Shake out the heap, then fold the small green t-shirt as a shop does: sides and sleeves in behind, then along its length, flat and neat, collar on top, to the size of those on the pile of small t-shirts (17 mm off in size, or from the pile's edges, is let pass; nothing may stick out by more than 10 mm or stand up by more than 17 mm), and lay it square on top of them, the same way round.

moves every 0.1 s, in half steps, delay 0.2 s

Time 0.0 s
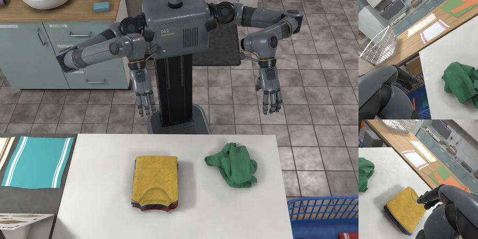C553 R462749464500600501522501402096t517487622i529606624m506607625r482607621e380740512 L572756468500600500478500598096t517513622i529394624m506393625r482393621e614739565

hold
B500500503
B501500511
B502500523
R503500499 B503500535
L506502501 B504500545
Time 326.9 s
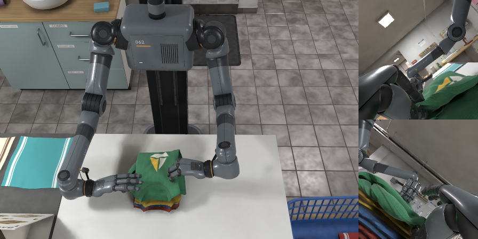C553 R443801396579561499561421499077t517537621i531628611m506633617r480629611e402771478 L485793409436577500577564499000t516464625i524448625m506449625r487452621e539786491

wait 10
R500500500
hold
hold
hold
hold
hold
Ri499494505m500494503r501495503
Rm500484507r502485508
Ri498485508m500484507r502485508
Ri498485507m500484506r502484507
Ri498485506m500483504r502484505
Ri498484505m500483504r502484504
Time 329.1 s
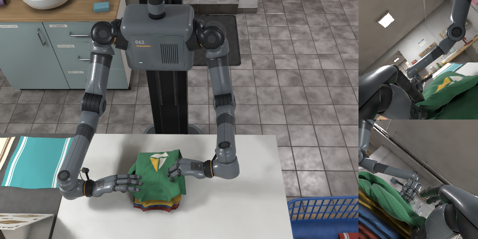C553 R443801396579561499561421499066t517537621i531620616m506620623r481617617e402771478 L485793409436577500577564499000t516464625i524448625m506449625r487452621e539786491

Ri498484504m500483502r502484503
Ri498484503m500483501r502484502
Ri498484502m500483500r502484501
Ri498484501m500483499r501484500
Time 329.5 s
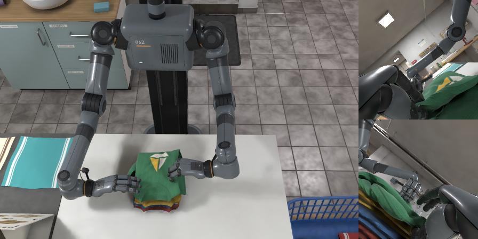C553 R443801396579561499561421499046t517537621i528599624m506600628r483598623e402771478 L485793409436577500577564499000t516464625i524448625m506449625r487452621e539786491

Ri498484500m500484498r501485499
Ri499484499m500484497r501487499
Ri499484498m500484496r501488499
Ri499484497m500485495r501489499
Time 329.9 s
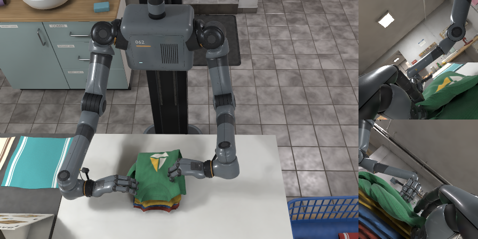C553 R443801396579561499561421499026t517537621i526579626m506579627r485578624e402771478 L485793409436577500577564499000t516464625i524448625m506449625r487452621e539786491

Ri500496500m500495500r500495498
Ri499488497m500488496r501489498
Ri499485494m500486492
Ri499485494m500486492
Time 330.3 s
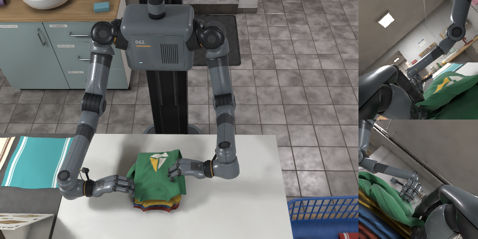C553 R443801396579561499561421499008t517537621i525562624m506562623r486564622e402771478 L485793409436577500577564499000t516464625i524448625m506449625r487452621e539786491

Ri499487493m500487491
Ri499490494m500490493
Ri499491494
Ri499492494
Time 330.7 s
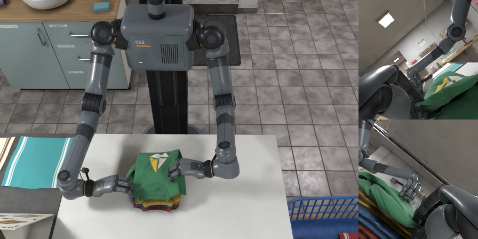C553 R443801396579561499561421499000t516534622i524550620m506549616r487556621e402771478 L485793409436577500577564499000t516464625i524448625m506449625r487452621e539786491

Rm500497497
Ri500493495
hold
hold
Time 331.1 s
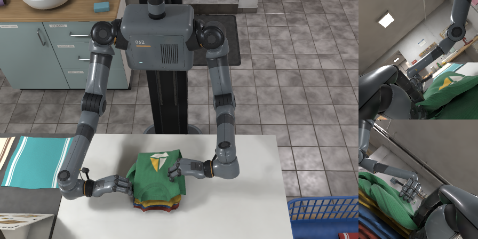C553 R443801396579561499561421499000t516531623i524545615m506543611r487556621e402771478 L485793409436577500577564499000t516464625i524448625m506449625r487452621e539786491

hold
Rt501505499
Rt502512499
hold
Rt502512499
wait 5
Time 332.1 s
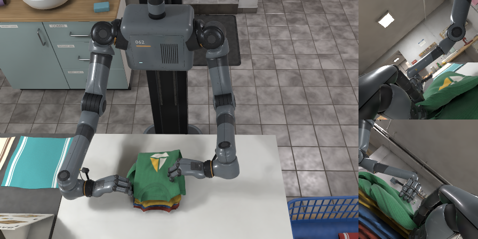C553 R443801396579561499561421499000t515532624i524545615m506543611r487556621e402771478 L485793409436577500577564499000t516464625i524448625m506449625r487452621e539786491

hold
R497500501
R496500500
R491500500
R488500501
R487500500
R487500500
